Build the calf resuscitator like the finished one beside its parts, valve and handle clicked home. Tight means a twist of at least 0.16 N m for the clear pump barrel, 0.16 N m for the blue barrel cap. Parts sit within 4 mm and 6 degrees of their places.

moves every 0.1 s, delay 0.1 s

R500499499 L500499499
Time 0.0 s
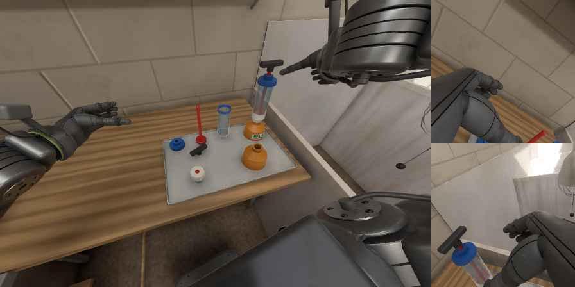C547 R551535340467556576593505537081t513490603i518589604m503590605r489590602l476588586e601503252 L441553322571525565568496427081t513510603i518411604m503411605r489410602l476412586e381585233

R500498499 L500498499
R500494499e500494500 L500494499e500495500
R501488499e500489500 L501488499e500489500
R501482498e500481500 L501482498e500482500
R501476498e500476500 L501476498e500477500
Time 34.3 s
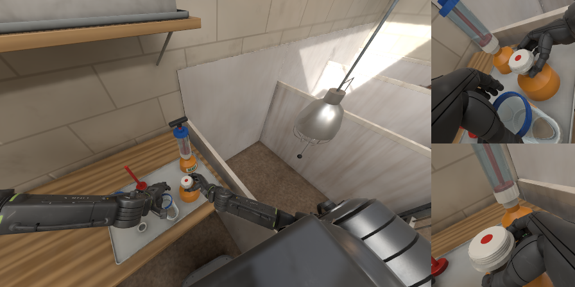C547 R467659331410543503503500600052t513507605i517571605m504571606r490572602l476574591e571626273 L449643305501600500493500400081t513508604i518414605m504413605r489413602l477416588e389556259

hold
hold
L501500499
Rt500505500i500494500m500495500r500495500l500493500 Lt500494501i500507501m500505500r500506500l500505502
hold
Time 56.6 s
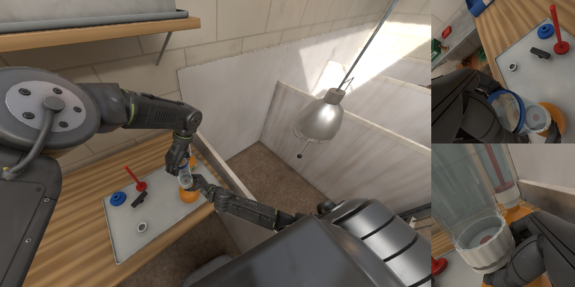C547 R466659331410544503503499600034t513510604i519557605m504557606r490561602l478561591e570626273 L466616330514598514569480569063t513499605i518424605m504423605r489424602l476422590e446530284

L499500499500504500500t500496500i500505500m500505500r500505500l501505501e493505501
L499500499500507500500t500499500i500499500m500505500r500505500l500505500e494503500
L499500499500515500500i500501500m500500499r500504500l500504500e492503500
L499500499500527500500t500486500i500508500m500503500e487502499
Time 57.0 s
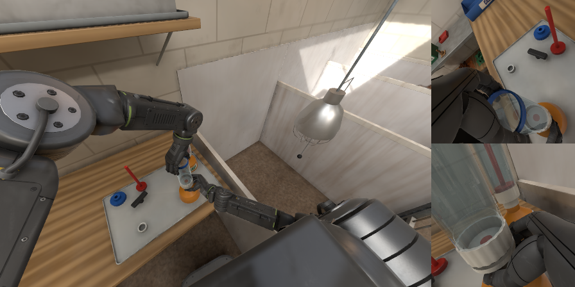C547 R466659331410544503503499600034t513510604i519557605m504557606r490561602l478561591e570626273 L466616330515598513573480565058t513497605i518426605m503427606r489430602l477429592e444531284

L499500499500543500500t501471496i500515499m500507499e478505499
L499500500500557499500t501463492i500520498m500510499e468507497
L499500500500566499500e460512496
Rt502536489i498485495r500496500l498497500 L499499500501570499500t501465491i499523497m501514498r500503500l500503500e459511494
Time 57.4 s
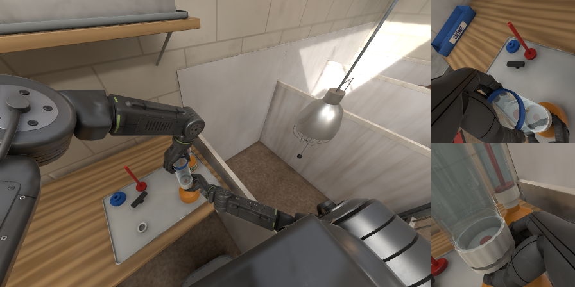C547 R466659331410544503503499600034t513510604i519557605m504557606r490561602l478561591e570626272 L465616330520598504595480522053t514492605i518427605m503427605r489431602l477430592e437532284

L500499500501572499500e463501490
L500500500501572499500
L501500499500572499500r500505499
Ri500484495r500495499 L501500499500572499500e459508485
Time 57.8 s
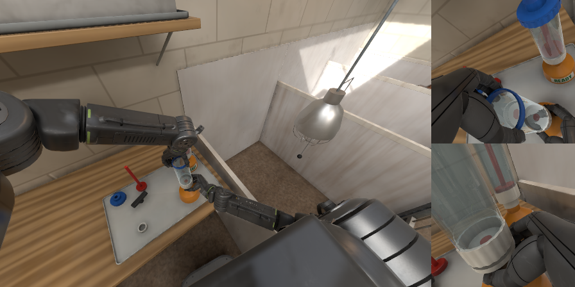C547 R466659331410544504503499600034t513510604i517558605m504557606r490561603l478561591e570626273 L466616330517598488581480445053t514492605i518427605m503427605r489433602l477432592e426533281

L501500499500572499500
L500500499500572499500t499465492r501504500
L500500498500572499500
L500500497500572499500
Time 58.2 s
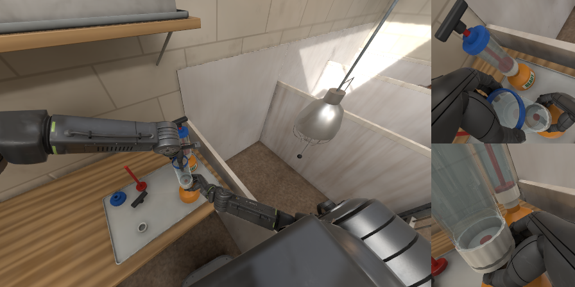C547 R466659331410544504503499600034t513510604i518558605m504557606r490561603l478560591e570626273 L466616330502598479515479403053t515492605i518427605m503427605r489434602l477432592e413536277

L501500498500572499500
L500500498500572499500
L500500498499572499500
L500500498499572499500
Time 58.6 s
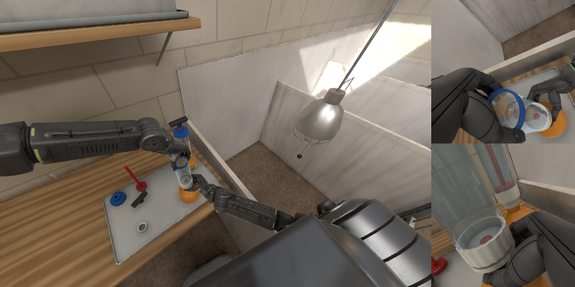C547 R466659331410544504504499600034t514510604i518558605m504557606r490561603l478560591e570626273 L466616330485598486431479430053t514492605i518427605m503427605r489434602l477432592e404545273

L500500497499572500500e506536508
L500500497499572500500t498465491e516528513
L500500497499572500500e524518517
L500500497499573500500e532508520
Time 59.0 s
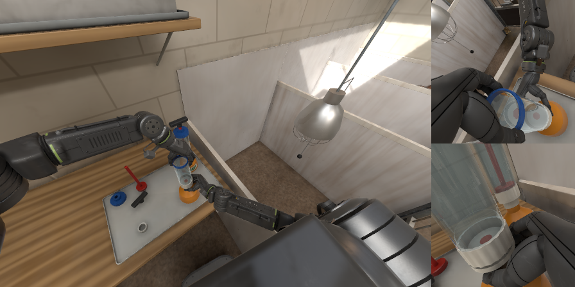C547 R466660331410544504504499600034t514511604i518558605m504557606r490561603l478560591e570626273 L466617330479598500403479493053t514492605i518427605m503427605r489434602l477432592e405554274

Re500500501 L500500497499573500500e540492522
L500500497499573501500e548476523
L500500497499572501500e558458521
L499500498500570501500e567449517
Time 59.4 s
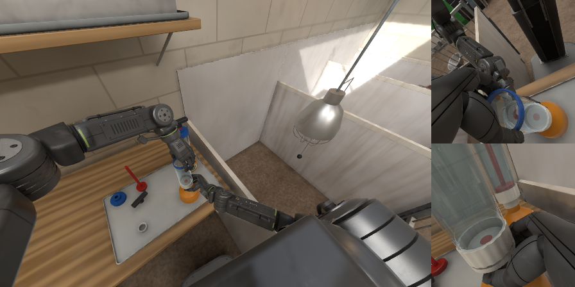C547 R466660331410544504504499600034t514510604i518558605m504557606r491561603l478560591e570626272 L466617330486598515429480568053t513492604i518427605m504427605r489434602l477432592e416553281

L498500500500561501500e566454511
L497499501501549501500e555465505
L498499501501531501500
L498499500501516501500
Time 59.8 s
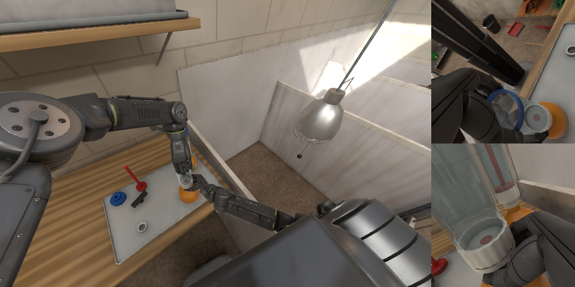C547 R466659331410543504504499600034t514510604i518558605m504557606r491561603l478560591e570626272 L466616330499598520490480598053t512493604i518428605m504427605r489434602l477432592e438536285

hold
Lt501464492
hold
hold
hold
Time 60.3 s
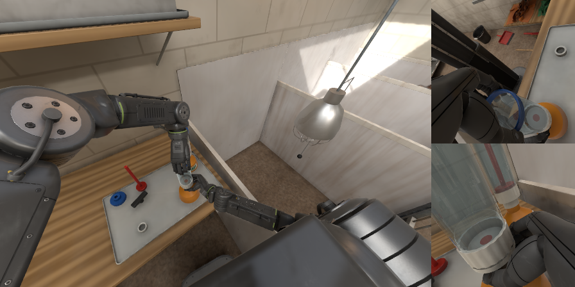C547 R466659331410544504504499600034t514510604i518558605m504557606r491561603l478560591e570626272 L466616330499598519495481598053t512493605i518428605m504427605r489434602l477432592e440536285

Rt500536490 L500499499502499500500t501472495i499517498m500510498r500503499
L500499499502498500500t500490500i499506500m500504500r500501500
L500499499501496500500t500501500i500499500m500499500r500499500l500499500
L500500499501494500500t500501500i500499500m500499500r500499500l500498500
L500500499501485500500t500501500i500498500m500498500r500498500l500497500e489505500
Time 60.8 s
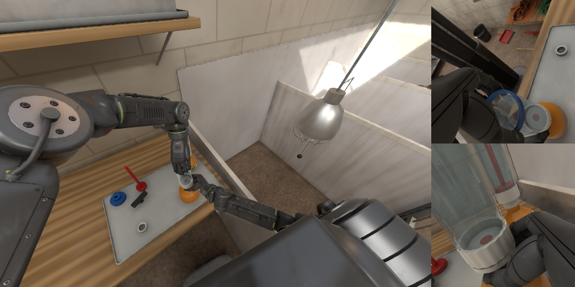C547 R466659331410544504503499600034t513510605i518558605m504557606r491561603l478560591e570626273 L466616330499598520493480598057t512495605i518426605m503426605r489433602l477432592e439536285

L500500499501473500500t500501500i500498500m500498500r500497500l500497500e479509499
L500500499501456500500t501506499i500495500m500495500r500493500l500494500e465513496
L500500498500442500500t501510499i500490500m500490500r500486500l500490498e455518493
L500499499500433500500r500487500l500491497e448520488
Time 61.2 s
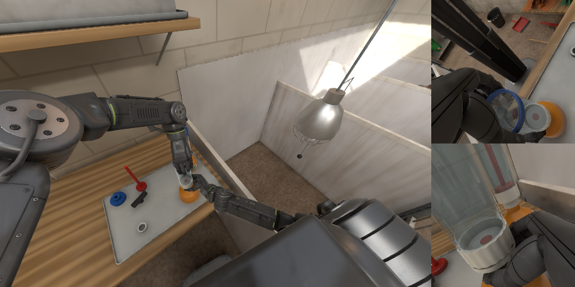C547 R466659331410543503503499600034t513510605i518558605m504557606r491561603l478560591e570626273 L466617330493598520468479592062t512497604i518423605m503423605r489429602l477427592e433538285

L500499499500429500500t500505501i499496500m500496500l500493497e447522485
L501498500500428499500t500501501i499501500m500501500e450519482
L501498501500428499500
L501498501500428499500e470491482
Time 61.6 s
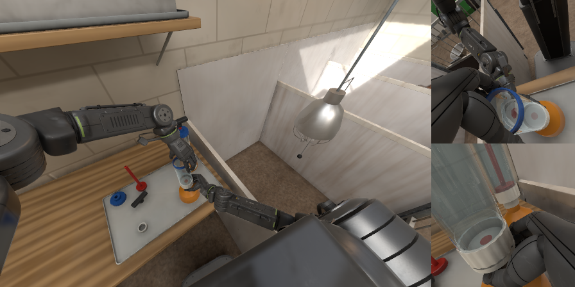C547 R467659331410544503503499600034t513510605i518558605m504557606r491561603l478560591e570626273 L466617330479598507408478533078t513506605i518416606m503416606r489416602l477417588e414544279

L501499501501428499500
L500499500501428499500e492470488
L500499499501428499500e499470491
L499499499500429499500e502478494
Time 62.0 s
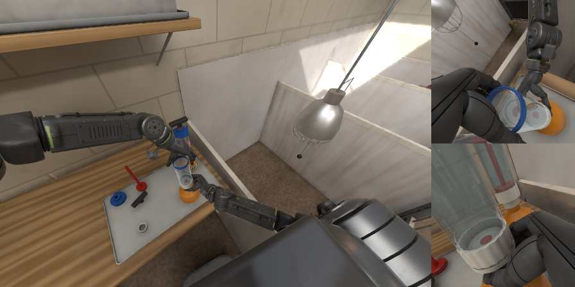C547 R467660331410544504503499600034t513510605i518558605m504557606r491561603l478560591e570626273 L466617330479597492410478463077t513506605i517416605m503416606r489416602l477417588e410538275

L500499499500430498500e502491498
L500499500501430499500e498510502
L499499501502429500500e498523506
L498499502502427500500
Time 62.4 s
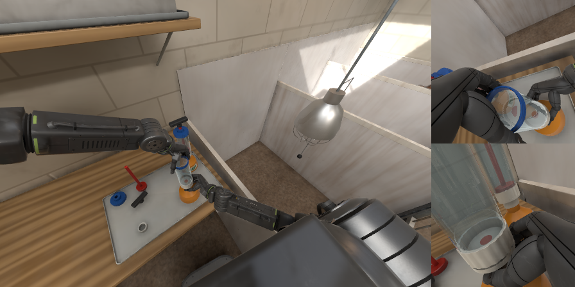C547 R466659331410544503503499600034t513510605i518558605m504557606r491561603l478560591e570626273 L466617329492597479464477410077t513506605i517416605m503416606r489416602l477417588e410534274

L498499501502427500500
L499499499501427500500e529500516
L499499498500427501500e540490517
L499500497500427501500e545486516
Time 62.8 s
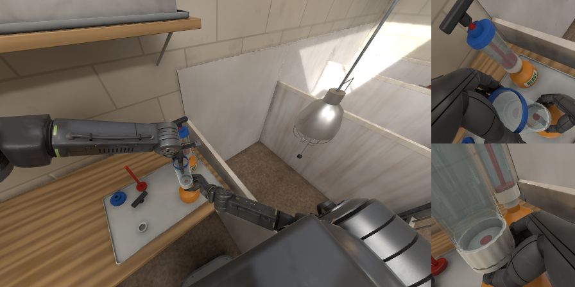C547 R467659331410544504503499600034t513510605i518558605m504557606r491561603l478560591e570626273 L466617330510598481542479412077t513506605i517416605m503416606r489416602l477417588e414538277

L498499498500427501500
L499499497500427501500e539496512
L499499496499427501500e542493510
L500499496499427501500e546489508
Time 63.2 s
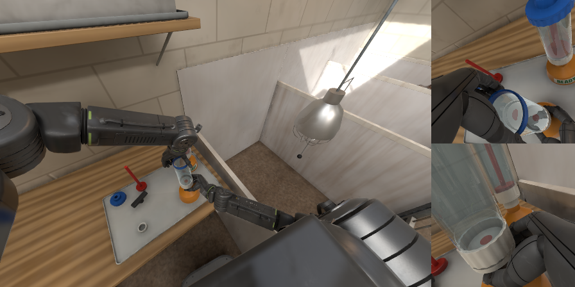C547 R466659331410544503503499600034t513510605i518558605m504557606r491561603l478560591e570626273 L465617330521598494594478472076t513506605i517416605m503416606r489416602l477417588e426535282

L501499497499429501500e544491506
L501498498500437501500e536494504
L501498498500449500500e532492501
L500499498500467500500e524494500
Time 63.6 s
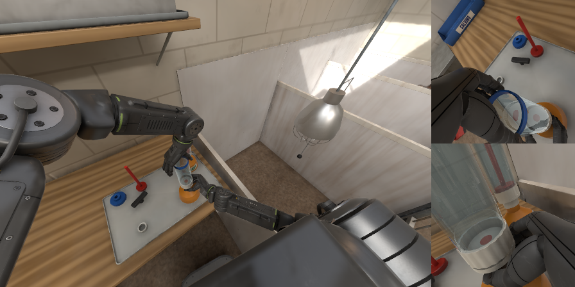C547 R466659331410544503503499600034t513510605i518558605m504557606r491561603l478560591e570626273 L465617330518598510585479549076t513505605i517416605m503417606r489416602l477417588e440532284

hold
hold
hold
L499499499500500500500
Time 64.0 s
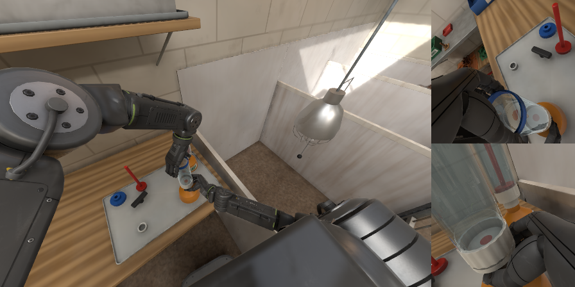C547 R466659331410544503503499600034t513510605i518558605m504557606r491561603l478560591e570626273 L466617330514598515567479571076t513505605i517416605m503417606r489416602l477417588e446530284

hold
Lt500496500i500505500m500504500r500504500l500504502
L500500498500502500500
Li500504500m500504500r500505500l500504502
L500500499500503500500t500497500i500504500m500505500r500505500l500504502e495503500
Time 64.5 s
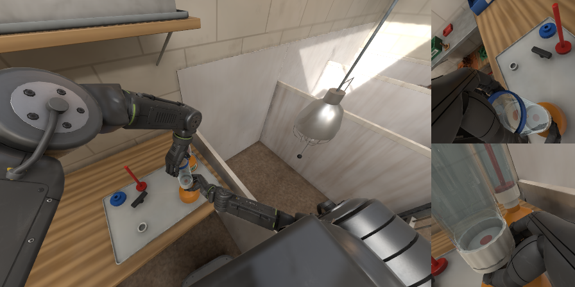C547 R466659331410544503503499600034t513510605i518558605m504557606r491561603l478560591e570626273 L466617330514598515568480571068t513502605i517421606m503420606r489420602l477420590e446530284

L499499499500503500500t500497500i500504500r500505500l500504502e494504501
L499499499500503500500t500497500i500504500m500505500r500505500l500504501e493504501
L499499499500504500500t500497500i500504500m500505500r500505500l500505501e494504501
L500500498500504500500t500497500i500504500m500505500r500505500l500504500e495504501
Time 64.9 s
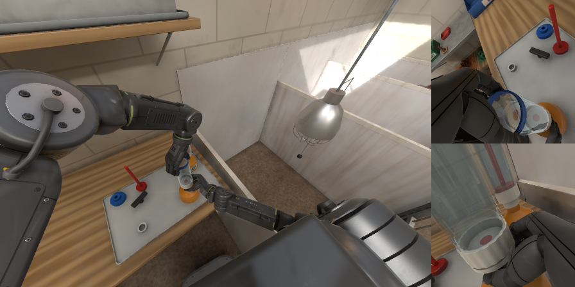C547 R466660331410544503503499600034t513510605i518558605m504557606r491561603l478560591e570626273 L466617330515598514570480568060t513498605i517426606m503426606r489426602l477427592e445531284

L500500498500510500500t500502500i500504500m500505500r500505500l500501499e492504500
L499500499500519500500t500495500i500502500m500501499l499500499e489503499
L499500500500533499500t500479499i500508500m500504499l499498498e483504499
L499500500500548499500t501465495i500515499m500507499l499498498e475505498
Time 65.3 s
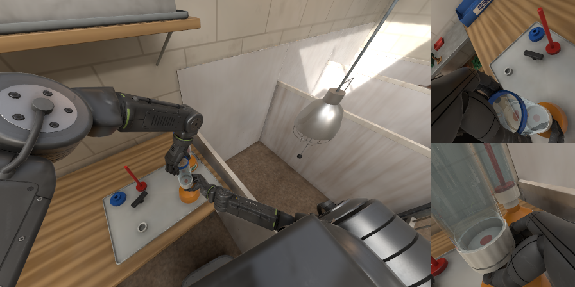C547 R466659331410544503503499600034t513510605i518558605m504557606r491561603l478560591e570626273 L465617330516598511579480558057t514498605i517428605m503428605r489431602l478432594e442532284

L499500500501559499500t501464494i500519498m500510499e466509497
L499500501501566500500t501465493i500522497m501514498r500501500l500500499e459513495
L499499501501568499500t501466492i500523496r500503500l500502500
L500500501501569499500e468497490
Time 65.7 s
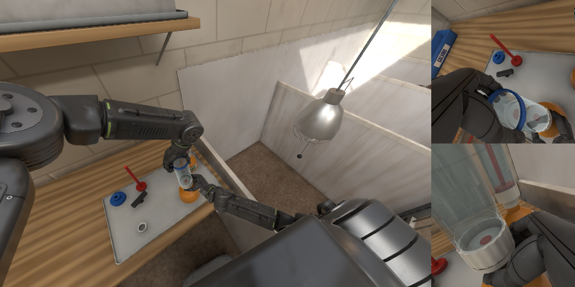C547 R466659331410544504503499600034t513510605i518558605m504557606r491561603l478560591e570626273 L465617330520598496597480487053t514493605i518428605m503428605r489433602l477432592e430535283

L501500500501569499500
L501500500500569499500e467498487
L501499499500569499500e459512486
L501500499500569499500
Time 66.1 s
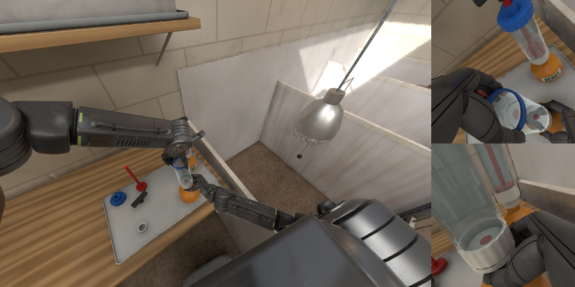C547 R466659331410544504503499600034t513511605i518558605m504557606r491561603l478560591e570626273 L466617330513598484566480428053t514493605i518428605m504428605r489434602l477433592e423533280

L500500499500569499500
L500500498500569499500
L501500498500568499500
L501500498499568499500e480516491
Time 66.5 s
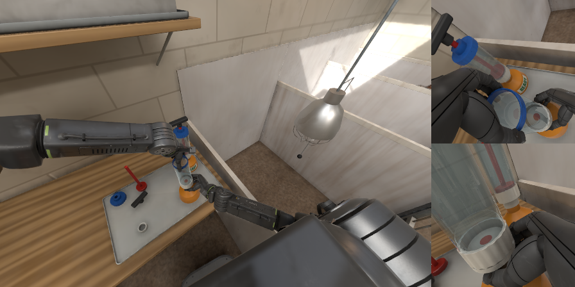C547 R467659331410544504503499600034t513510605i518558605m504557606r491561603l478560591e570626273 L466617330498598479495479402053t514493605i518427605m504428605r489434602l477433592e411538275

L501500498499568499500
L501500498499569499500
L501500498499569499500
L500500497499569499500t499467493e504535507
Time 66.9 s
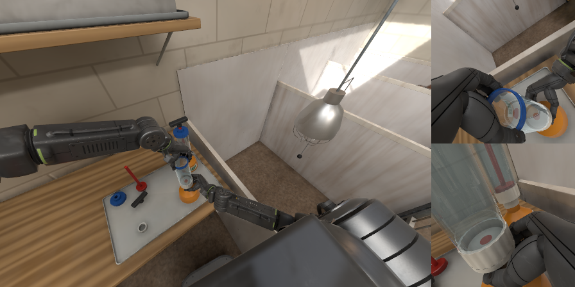C547 R466659331410544504504499600034t513511605i518558605m504557606r491561602l478560591e570626273 L466617330482598488421479442053t514493605i518427605m504427605r489434602l477433592e404547273

L500500497499569499500
L500500497499569500500e521521516
L501500496499566500500e527512518
L501500496499559500500e531499518
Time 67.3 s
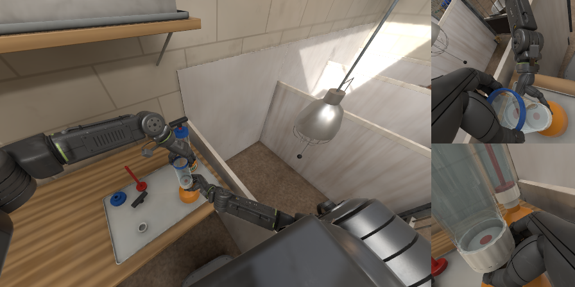C547 R466659331410544504504499600034t513511605i518558605m504557606r491561602l478560591e570626273 L466617330479598502402479505053t513493605i518427605m504427605r489434602l477433592e406555275

L500500497499549500500e528492515
L499499498499538501500m500515497r501506499e526487513
L499499499500530501500e522487510
L499499499500526501500t501466493i499523497m501515497r501504499e520487508
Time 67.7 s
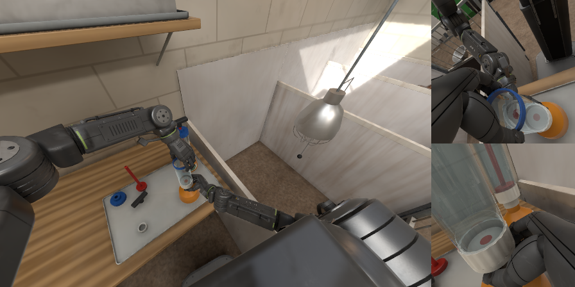C547 R466659331410544504504499600034t513511605i518558605m504557606r491561602l478560591e570626273 L466617330485598512422480559053t514493605i518427605m503428605r489436602l477433592e416552281

L499499499500524501500r500501500
L500500498501524501500e518490507
L500500497501524501500t497466492e520486507
L499500498501524501500e523480506
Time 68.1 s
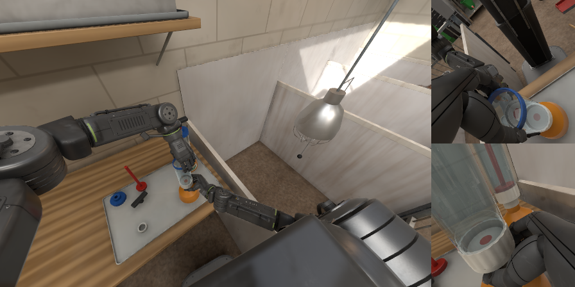C547 R466659331410544504504499600034t514511605i518558605m504557606r491561602l478560591e570626272 L466617330488598516438480576053t516493605i517427605m503428605r489436602l477433592e421550282

L499499498500525501500t495466492r501499500e525481506
L499499499500525501500e527480505
L498499499501525501500e527480504
R500499499500500500500 L499499498500496500500t492466492i501524497m502513498r500502500e497504500
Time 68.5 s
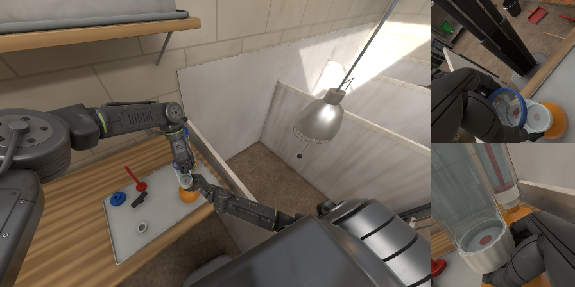C547 R466659331410544505504499600034t514511605i518558605m504557605r491561602l478560591e570626272 L466617330493598518461480590052t519493605i516427605m502429605r490435602l477433592e428544284

Lt489467492r500503499e488511498
Lt488466492r500502500
hold
Rt498535489m499492497l499497500
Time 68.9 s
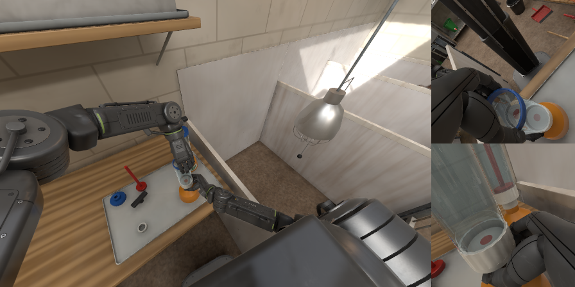C547 R466659331411544506506498600034t514511605i518557605m504556605r491560602l477560591e570626271 L466617330492598517454481587052t514493605i517427605m503428606r490435602l477433592e427544284

Rt498526494i500489497m500494498r500497500l500498500 Lt495476496i500517498m501510498
R501499498499500501500t499508499i500497499m500498499r500499500l500499500 L501500498501502501500t499493500i500505500m501503500r500501500
Rt500499500i500501500m501501500r500501500l500501500 L500500498501504501500t501500500i500499500m500499500r500499500l500499500
R500498498500502500500t500499500i500501500m501501500r500502500l500502500 Lt500501500i500499500m500499500r500498500l500498500
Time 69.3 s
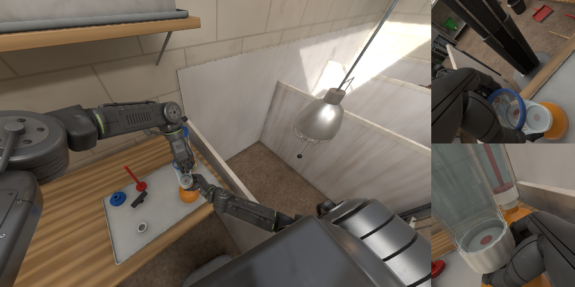C547 R466659331410544506506498600035t514509605i518558605m503557605r491560602l478559591e569626271 L466617329492598517454481587055t515494605i517426605m502428606r490435602l477433592e426544284

R500497498500502500500t500499500i500502500m500502500r500503500l500503500 L499497499t499501500i500498500m500498500r500497500l500497500
Rt500499500i500502500m500503500r500503500l500503500 L500490499500494500500t499502500i500498500m500498500r500497500l500497500
Rt500497499i500506500m500508500r500506500l499508500 L500482499500483500500t499507499i500494500m500494500r500492500l500492499
Ri500511500m500510500r500507500l499509500 L500478499500470500500t499510500i501490500m501489500r500485500l500487497
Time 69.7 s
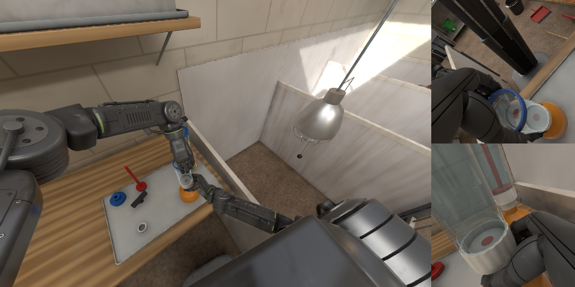C547 R467659331411544508508499600040t514507605i518561605m504560605r491564602l478563591e569627270 L466615330491598518453480586060t515497605i517423605m502425606r490432602l477429592e427544284

Rt499499500i500508500r499505500 L500477499500459500500t499508500i501492500m501491500r500486500l500489496
Rt499503500 L500477499500453500500i501498500m501496500l500494498
Ri499500500 L497478499500449499500i500502500e467491483
L486481499500446496500t499500500e454502477
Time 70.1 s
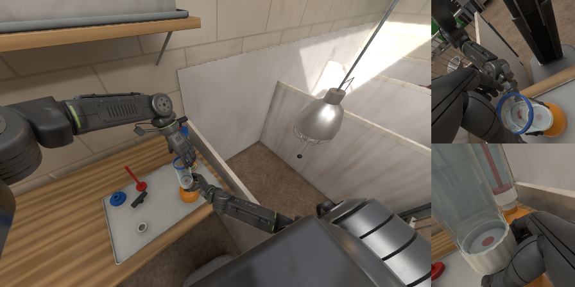C547 R466659331410544508508499600049t513508604i518570605m504569605r490570602l477571591e569627270 L466607330483598511416480551077t513506605i518416605m503415606r490416602l477416588e418538279

Rt500502500 L471486500501441493500e445501468
L456491500501438490500t499499500e442496458
L447495499502435488500e446488452
L443500499503434488500e456482452
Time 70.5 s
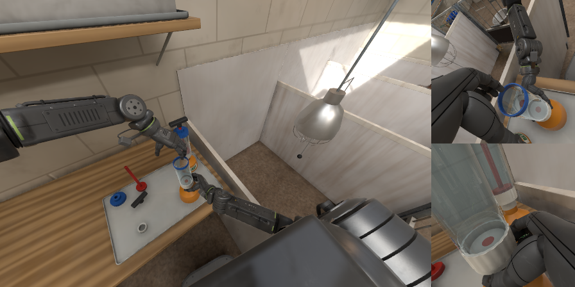C547 R467659331411544508508499600048t513508604i517569605m504569605r490570602l477571591e569627270 L454604330488599502402488484076t512505605i517417605m503416606r490416602l477418589e400537267

Rt499502500 L443505498503433490500e465481454
L447511499503435492500e478480464
Rt500501500 L453516500502438495500e499468480
L460517500502446495500e516461495
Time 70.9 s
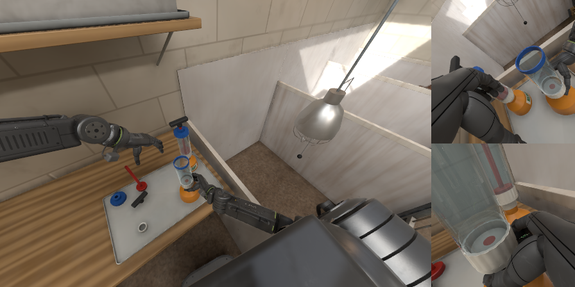C547 R467659331411544508508499600047t512509604i517569605m504569605r490570602l477571591e570627271 L438607330497600499433497426076t512505605i517417605m503416606r490416602l477418589e392532256

L466516499502455494500e512474498
L471515498502461492500e490506491
L471516498503461490500e466543478
L463519499507454483500e451577463
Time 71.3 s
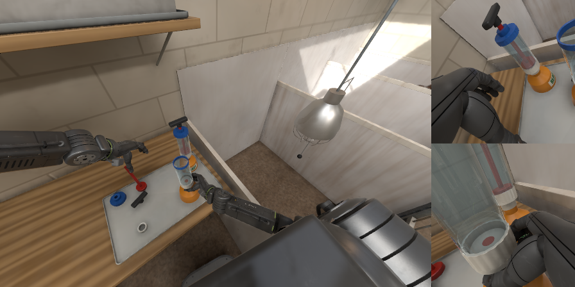C547 R466659331410544508508499600048t513509604i517569605m504569605r490570602l477571591e569627270 L426612330504600501479501402076t512505605i517417605m503416606r490416602l477418589e392524253

L453522498511447477500e454587454
Re499500502 L447524497515442472500e466582452
L448525495516442470500e479569457
L453524495516445470500e489556467
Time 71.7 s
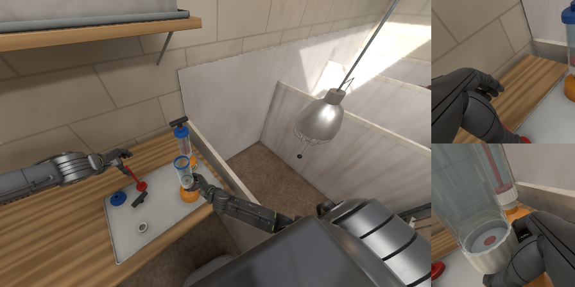C547 R467659331411544508508499600047t513509604i517569605m504569605r490570602l477571591e570627271 L413620330525595520539509408076t512505605i517417605m503416606r490416602l477418589e379549240

L460522496515450473500
L469518497512460478500
L479513498509471484500
L489507499
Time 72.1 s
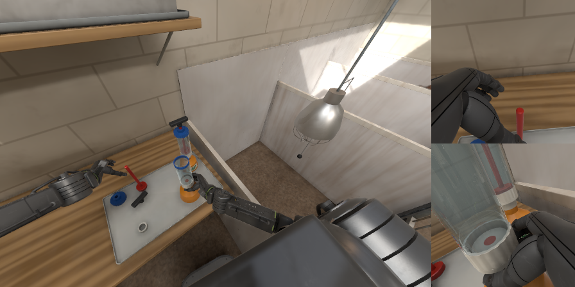C547 R467659331411544508508499600047t513509604i517569605m504569605r490570602l477571591e570627271 L399627330532579552584501446076t512505605i517417605m503416606r490416602l477418589e376567230

hold
L500500500501498499500
hold
hold
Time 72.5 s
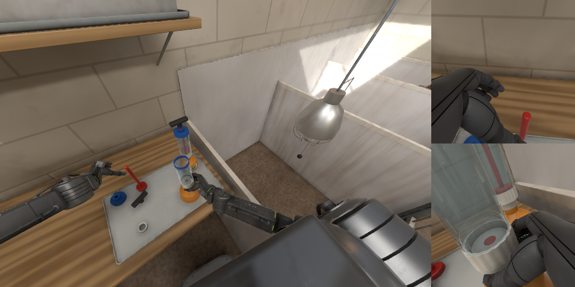C547 R467659331411544508508499600047t513509604i517569605m504569605r490570602l477571591e570627271 L398627331532576556587499452076t512505605i517417605m503416606r490416602l477418589e376568230

hold
L501500499
L502501500t500496500i500505500m500503499r500503500l500504502
Rt500501501 L505506505500499501500t500491500i500510500m500508499r500509500l500509503
L507512509t500489500i500512500m500511500r500511500l500511503
L509516513t500490500i500512500m500512500r500511500l500511501
Rt500501500 L509517513t500489500i500512500m500512500r500511500l500512500
